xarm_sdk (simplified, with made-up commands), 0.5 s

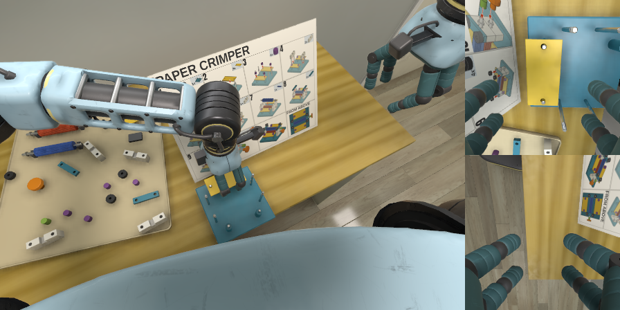R 323 -343 305, 0 0 -100, 97 24 0, 40, tips 19 -28 131, 19 28 131, -19 28 131, -19 -28 132. L 317 -36 118, 1 1 -100, -97 -22 -2, 82, tips 19 50 128, 19 -48 127, -19 -48 127, -19 48 127. Base. Head -13 63. Camera 114 -16 602, 44 -10 -89, -22 -98 0
right.set_servo_cartesian([322.8, -342.6, 305.2, -179.9, 0.1, 104.0])
right.set_gripper_position(302)
right.move_thumb(18.6, -28.2, 131.1)
right.move_index(18.6, 27.8, 131.1)
right.move_middle(-18.6, 27.8, 131.4)
right.move_ring(-18.6, -28.4, 131.6)
left.set_servo_cartesian([317.2, -35.6, 117.9, -179.1, 0.6, -77.1])
left.set_gripper_position(622)
left.move_thumb(18.6, 50.0, 128.1)
left.move_index(18.6, -48.0, 127.1)
left.move_middle(-18.6, -47.8, 126.9)
left.move_ring(-18.6, 48.0, 127.1)
base.move(0.0, 0.0, 0.0)
head.move(-12.6, 63.1)

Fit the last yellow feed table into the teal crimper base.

right.set_servo_cartesian([322.8, -342.7, 305.1, -179.9, 0.1, 104.0])
right.set_gripper_position(301)
right.move_index(18.6, 27.9, 131.0)
right.move_middle(-18.6, 27.9, 131.3)
right.move_ring(-18.6, -28.5, 131.6)
left.set_gripper_position(850)
left.move_thumb(18.6, 66.3, 131.0)
left.move_index(18.6, -66.5, 131.1)
left.move_middle(-18.6, -66.3, 131.0)
left.move_ring(-18.6, 65.5, 131.3)
base.move(0.1, -0.1, 0.0)
